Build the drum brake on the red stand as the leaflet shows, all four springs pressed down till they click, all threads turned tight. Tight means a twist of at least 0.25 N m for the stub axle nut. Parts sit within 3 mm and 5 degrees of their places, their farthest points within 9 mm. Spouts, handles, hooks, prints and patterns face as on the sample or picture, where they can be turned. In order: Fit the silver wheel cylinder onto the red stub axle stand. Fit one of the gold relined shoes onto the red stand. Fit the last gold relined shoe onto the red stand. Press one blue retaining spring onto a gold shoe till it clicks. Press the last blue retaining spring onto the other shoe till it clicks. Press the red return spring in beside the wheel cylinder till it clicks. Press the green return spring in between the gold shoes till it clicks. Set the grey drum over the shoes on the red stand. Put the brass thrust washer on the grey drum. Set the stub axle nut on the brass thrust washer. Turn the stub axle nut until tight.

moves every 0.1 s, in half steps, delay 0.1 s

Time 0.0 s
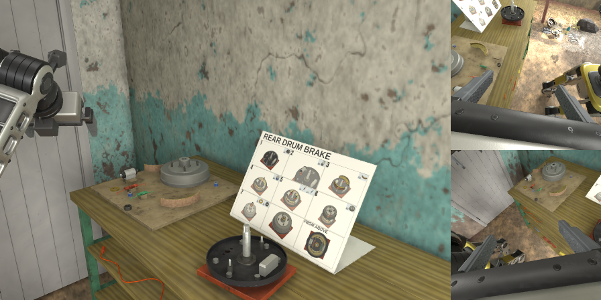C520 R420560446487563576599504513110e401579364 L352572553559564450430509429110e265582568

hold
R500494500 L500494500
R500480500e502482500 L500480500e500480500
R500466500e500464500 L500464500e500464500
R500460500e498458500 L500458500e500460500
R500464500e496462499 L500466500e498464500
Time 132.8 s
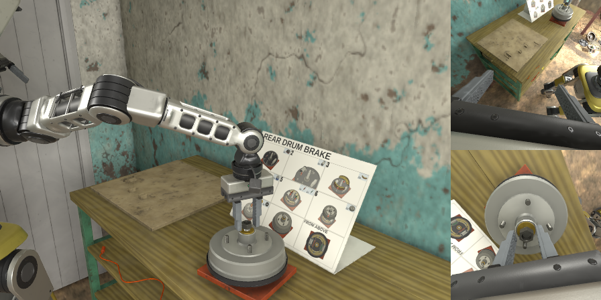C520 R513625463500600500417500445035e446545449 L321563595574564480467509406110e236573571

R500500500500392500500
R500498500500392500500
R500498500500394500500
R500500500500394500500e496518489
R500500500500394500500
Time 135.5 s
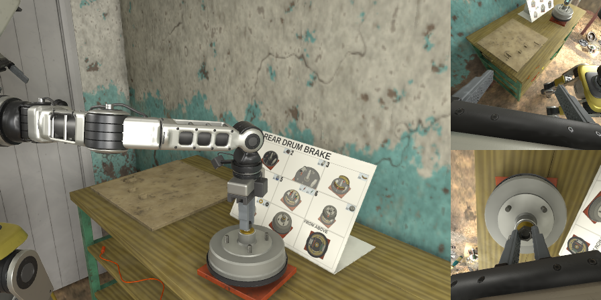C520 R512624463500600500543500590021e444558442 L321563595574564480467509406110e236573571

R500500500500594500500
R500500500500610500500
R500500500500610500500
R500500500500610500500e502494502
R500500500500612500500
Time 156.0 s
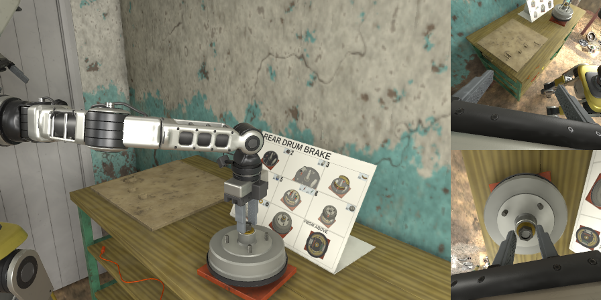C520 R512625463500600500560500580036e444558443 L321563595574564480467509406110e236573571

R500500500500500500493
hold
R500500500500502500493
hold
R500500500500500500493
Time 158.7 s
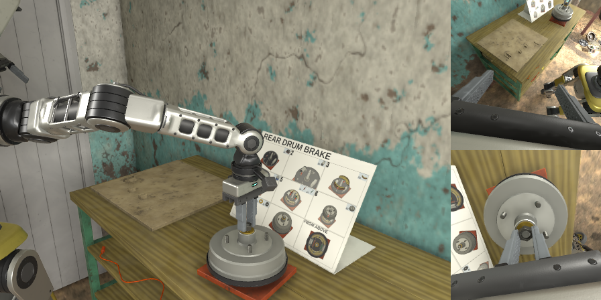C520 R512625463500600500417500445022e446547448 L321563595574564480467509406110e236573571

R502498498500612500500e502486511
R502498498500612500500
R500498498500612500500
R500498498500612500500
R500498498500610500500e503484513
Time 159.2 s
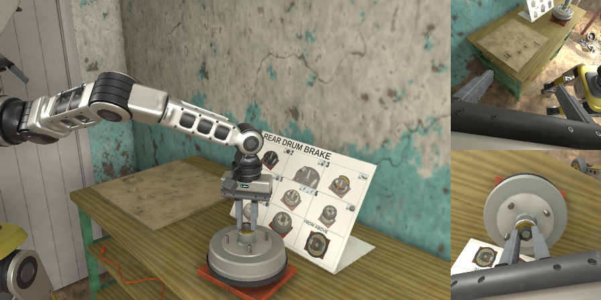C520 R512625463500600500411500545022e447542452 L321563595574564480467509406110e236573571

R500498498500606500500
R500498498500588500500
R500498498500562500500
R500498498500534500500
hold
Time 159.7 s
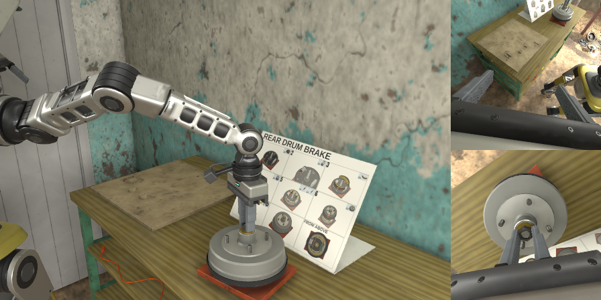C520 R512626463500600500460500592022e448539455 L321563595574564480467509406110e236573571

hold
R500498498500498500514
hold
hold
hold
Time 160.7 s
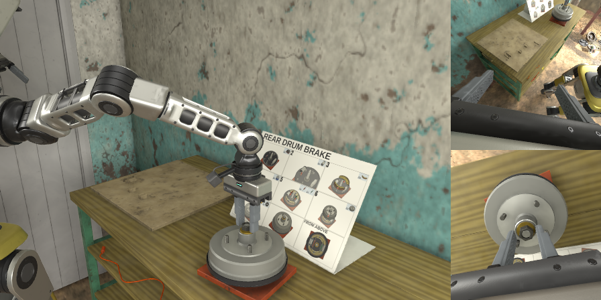C520 R513625463500600500420500559036e447542453 L321563595574564480467509406110e236573571

R500500500500394500500
R500500500500394500500
R498500498498394500500
R500500498500392500500
R500500500500392500500e495520485
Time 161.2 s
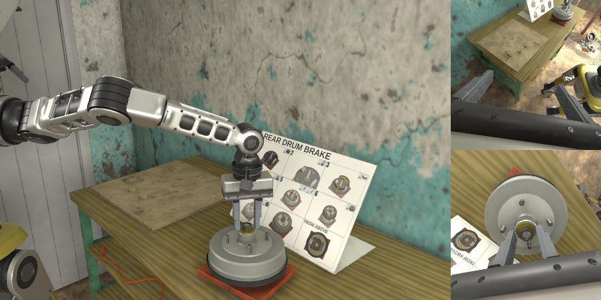C520 R513625463500600500407500464036e446546449 L321563595574564480467509406110e236573571

R500502500500394500500
R500500500500394500500
R500500500500394500500
R500500500500394500500e494518489
R500500500500394500500
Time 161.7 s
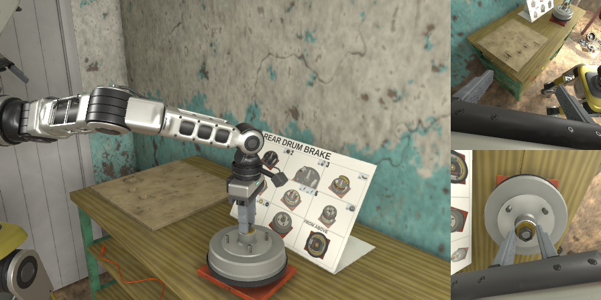C520 R512625463500600500480500402036e445551446 L321563595574564480467509406110e236573571

R500500500500392500500
R500500500500392500500
R500500500500394500500
R500500500502394500500e499516494
R500500500502394500500
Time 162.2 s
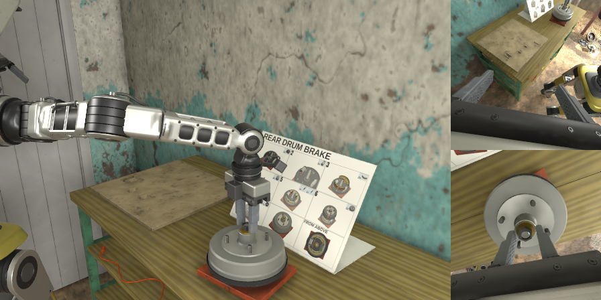C520 R512625463500600500573500431036e445554444 L321563595574564480467509406110e236573571

R500502500500394500500
R500502502500392500500
R500500502500392500500e499514496
R500500500500394500500
R500500500500394500500
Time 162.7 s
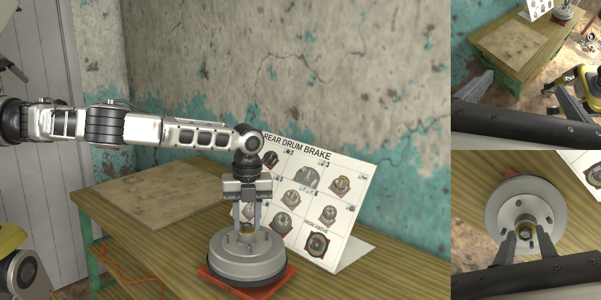C520 R512625463500600500597500525036e444557443 L321563595574564480467509406110e236573571

R500500500500394500500
R500500500500400500500e497512495
R500500500500438500500
R500500500500478500500
hold
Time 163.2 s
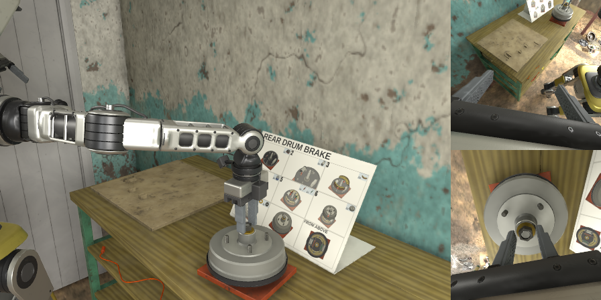C520 R512625463500600500560500580036e444559442 L321563595574564480467509406110e236573571

R500500500500500500493
hold
R500500500500502500493
hold
R500500500500500500493
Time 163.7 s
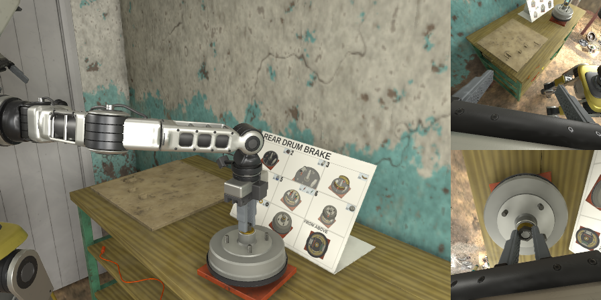C520 R512625463500600500560500580022e444559442 L321563595574564480467509406110e236573571

hold
R500500500500500500493
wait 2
R500500500500546500500
R500500500500594500500
R500500500500610500500e502494502
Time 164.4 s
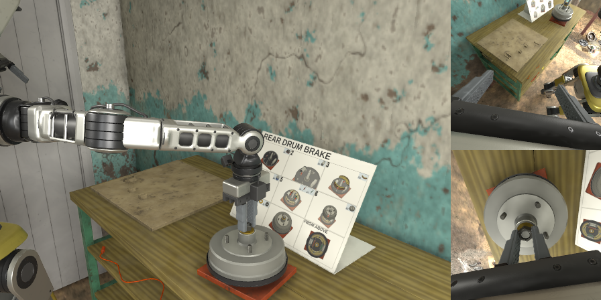C520 R512625463500600500583500555022e444557443 L321563595574564480467509406110e236573571

R500500500500610500500
R500500500500610500500
R500500500500610500500
R502500500500612500500e503492505
R502500500500612500500
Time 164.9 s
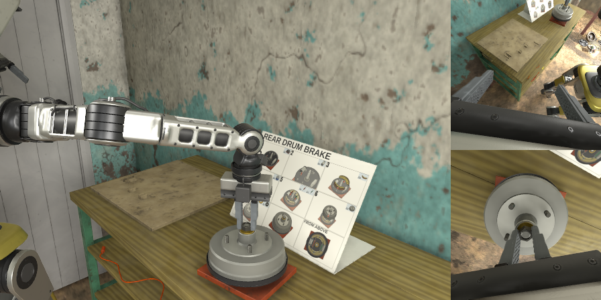C520 R512626463500600500590500456022e444555444 L321563595574564480467509406110e236573571

R502500500500612500500
R502500500500610500500e501490504
R502500500500610500500
R502500498500612500500
R502500498500612500500
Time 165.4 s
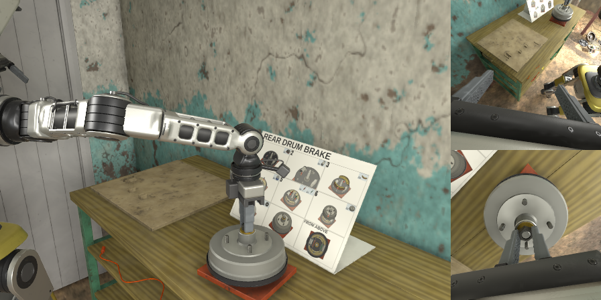C520 R512626463500600500507500400022e445551445 L321563595574564480467509406110e236573571

R502500498500612500500e503490507
R502498498500610500500
R502498498500610500500
R502498498500612500500
R502498498500612500500e502488509
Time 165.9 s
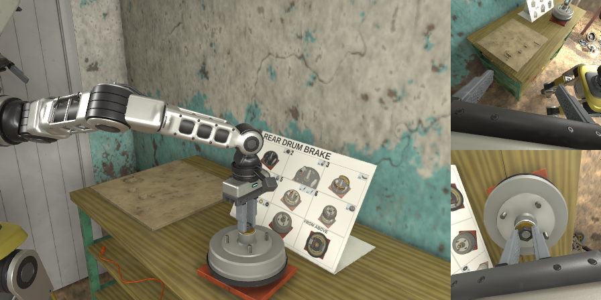C520 R512626463500600500417500444022e446547448 L321563595574564480467509406110e236573571

R502498498500612500500
R502498498500612500500
R500498498500612500500
R500498498500610500500e505486513
R500498498500610500500
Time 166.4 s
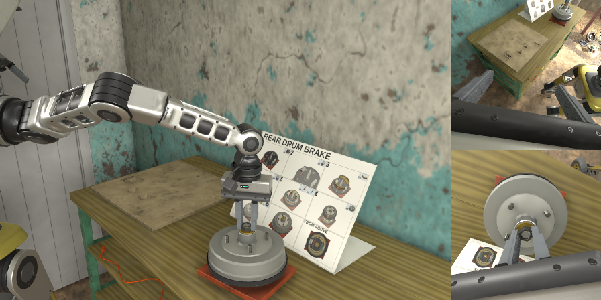C520 R512626463500600500410500544022e447543451 L321563595574564480467509406110e236573571

R500498498500608500500
R500498498500588500500e503488513
R500498498500562500500
R500498498500534500500
hold
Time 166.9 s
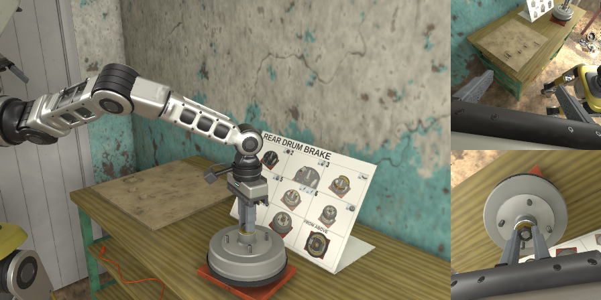C520 R512626463500600500460500592022e448540455 L321563595574564480467509406110e236573571

hold
R500498498500500500514
hold
R500498500
hold
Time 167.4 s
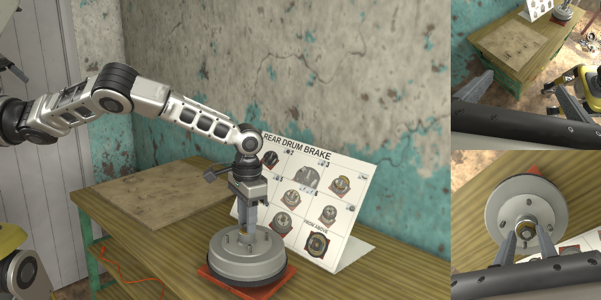C520 R512625463500600500461500592036e448540455 L321563595574564480467509406110e236573571

R500500502500492500500
R500502500500454500500
R500500500500414500500
R500500500500396500500e494518480
R500500500500394500500
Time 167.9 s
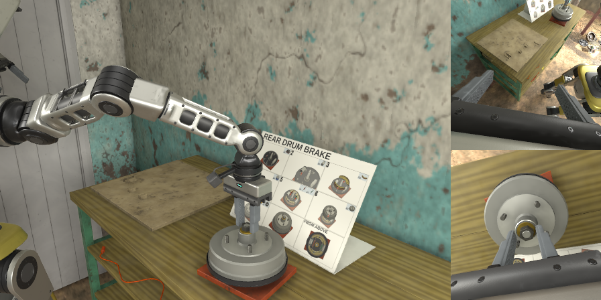C520 R513625463500600500419500559036e447542452 L321563595574564480467509406110e236573571

R500502500500394500500
R500500500500394500500e495518485
R500500500500394500500
R500500500500394500500
R500500500500394500500
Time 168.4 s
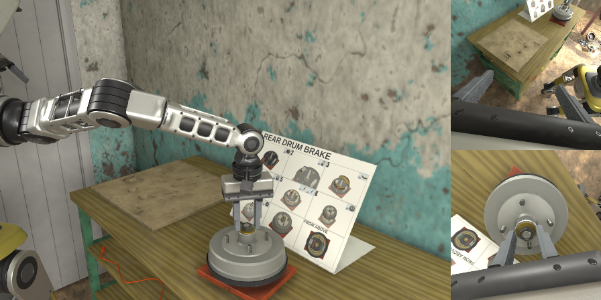C520 R513626463500600500407500463036e446547449 L321563595574564480467509406110e236573571

R500500500500392500500e495518487
R500500500500392500500
R500500500500394500500
R500500500500394500500
R500500500500394500500e496516491
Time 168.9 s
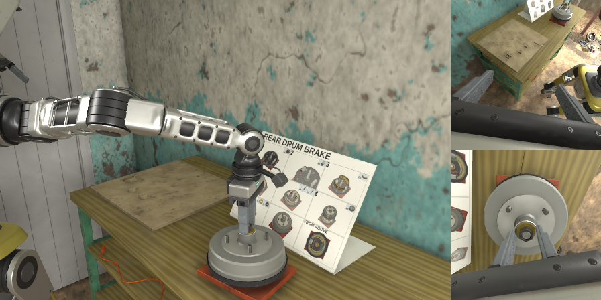C520 R512626463500600500481500402036e445551446 L321563595574564480467509406110e236573571

R500500500500394498500
R500500500500394500500
R500500500500392500500
R500502500500392500500e497514493
R500502500500394500500
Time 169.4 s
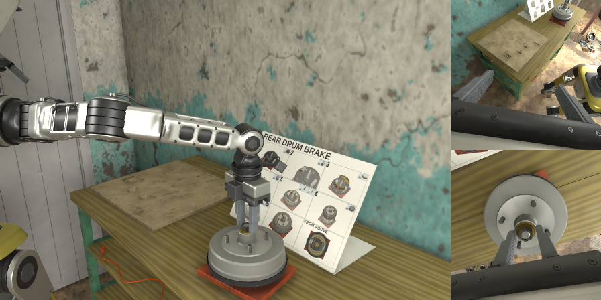C520 R512626463500600500573500432036e445554444 L321563595574564480467509406110e236573571

R500500500500394500500
R500500500500394500500e499512496
R500500500500394500500
R500500500500392500500
R500500500500392500500e502510498
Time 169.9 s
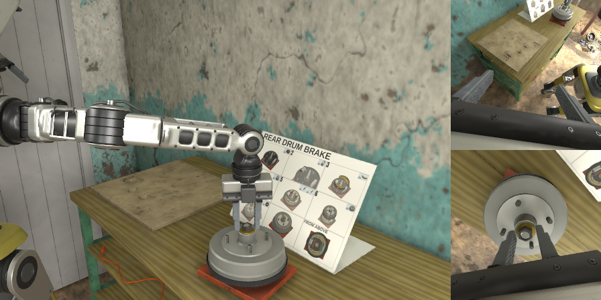C520 R512626463500600500597500525036e444557443 L321563595574564480467509406110e236573571

R500500502500394502500
R500500500500402500500
R500500500500438500500e500508498
R500500500500478500500
hold
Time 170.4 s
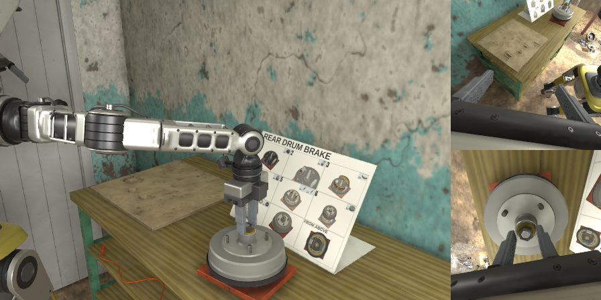C520 R512626463500600500559500581036e444559443 L321563595574564480467509406110e236573571

R500500500500500500493
hold
R500500500500500500493
hold
R500500500500500500493
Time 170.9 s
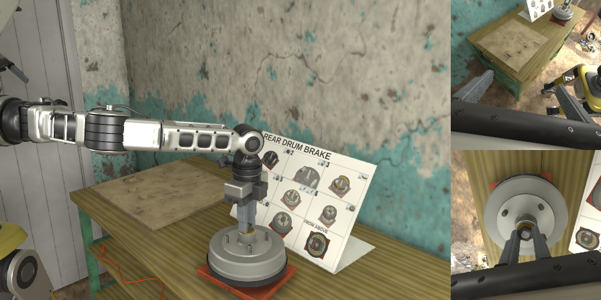C520 R512626463500600500559500581023e444559443 L321563595574564480467509406110e236573571

hold
R500500500500500500493
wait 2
R500500500500548500500
R500500500500594500500
R500500500500608500500e502494502
R500500500500610500500
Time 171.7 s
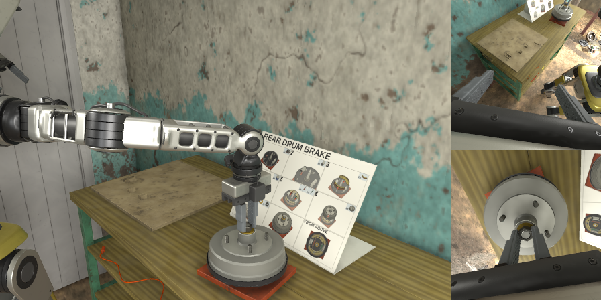C520 R512626463500600500588500547022e444557443 L321563595574564480467509406110e236573571

R500500500500612500500
R500500500500612500500e502492502
R502500500500610500500
R502500500500610500500
R502500500500612500500
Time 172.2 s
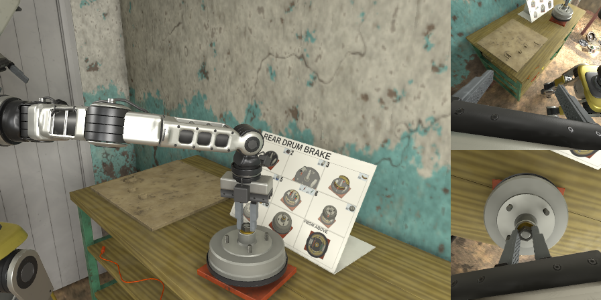C520 R512626463500600500585500448022e445554444 L321563595574564480467509406110e236573571

R502500500500612500500e501492504
R502500500500610500500
R502500498500612500500
R502500498500612500500
R502500498500612500500e503488507
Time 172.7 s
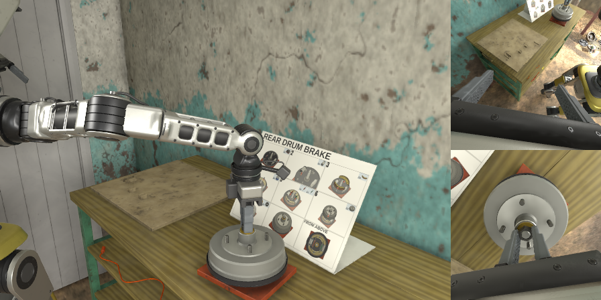C520 R512626463500600500498500400022e445551446 L321563595574564480467509406110e236573571

R502500498500614500500
R500500500500482500500
hold
hold
hold
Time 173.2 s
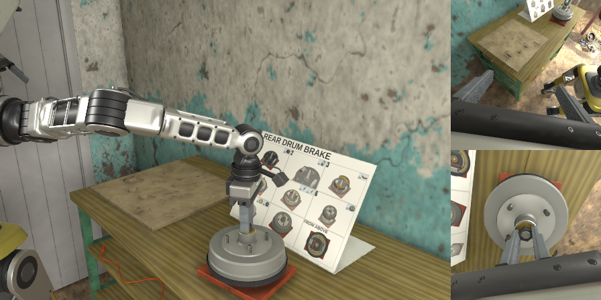C520 R512626463500600500474500404022e445550446 L321563595574564480467509406110e236573571

hold
R500500500500508500500
R500500500500518500500
R500500500500518500500
hold
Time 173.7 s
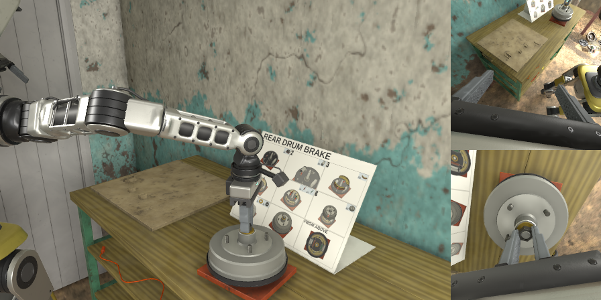C520 R512626463500600500469500405022e445550446 L321563595574564480467509406110e236573571

hold
R500500500500506500515
hold
hold
hold
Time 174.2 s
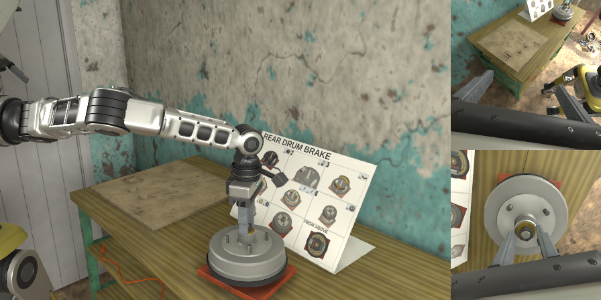C520 R512626463500600500466500406037e445550446 L321563595574564480467509406110e236573571

R500498500
R500486500
R498470500
R494452501498500491500
R485440505496500481500
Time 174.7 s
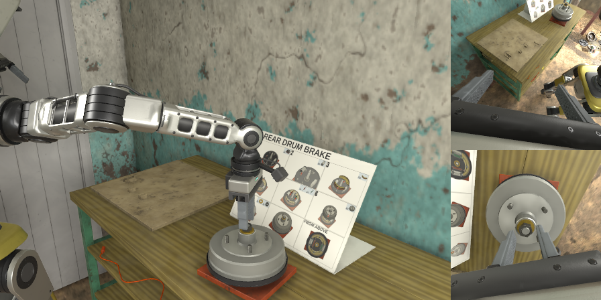C520 R512620463503600499466500406037e443546445 L322563595574564480467509406110e236573571

R466436507494500472500e433444461
R453442510493500468500e421442460
R459460511493500476500e436456474
R471480510497500487500e461484481
R478492507498498491500e473534465
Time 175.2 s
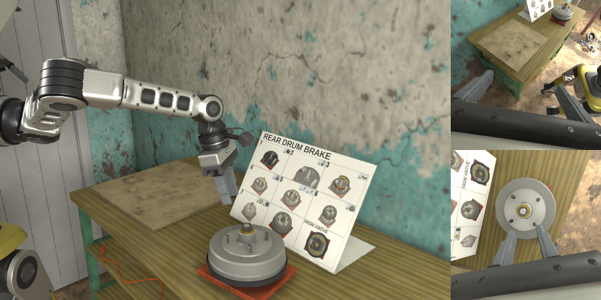C520 R502607465525597494466503406037e427534437 L321563595574564480467509406110e236573571

R480490506498498491500e479584448
R480488506498500489500e485622448
R481488504498500489500e492646461
R479488504497500487500e496660481 Le500498500
R478488506495502485500e502648502
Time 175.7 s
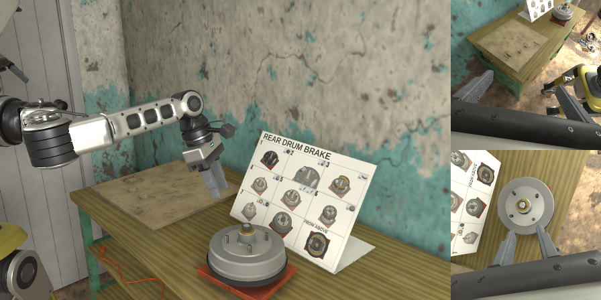C520 R496604467536593492467505406037e423567425 L322563595574564480467509406110e236573571

R485494503e502588509
R496498501498500498500e505526507
hold
R500502502
hold
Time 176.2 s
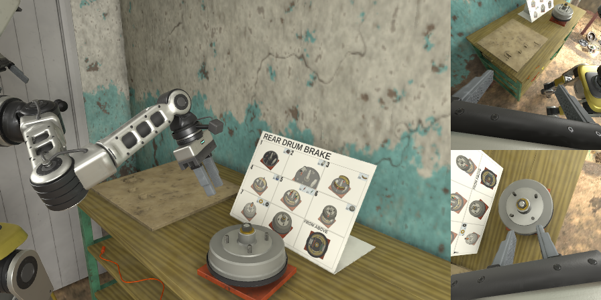C520 R495603467540591491467505406037e423579427 L321563595574564480467509406110e236573571

hold
hold
hold
hold
hold
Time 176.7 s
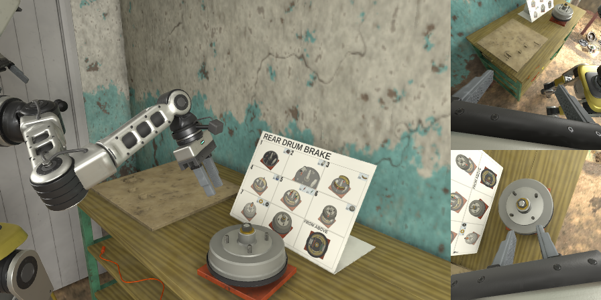C520 R494603467540591491467505406037e423579427 L321563595574564480467509406110e236573571

hold
hold
hold
hold
hold
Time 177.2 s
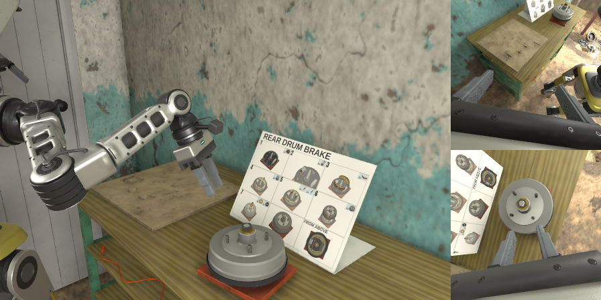C520 R494603467540591491467505406037e423579427 L321563595574564480467509406110e236573571

done
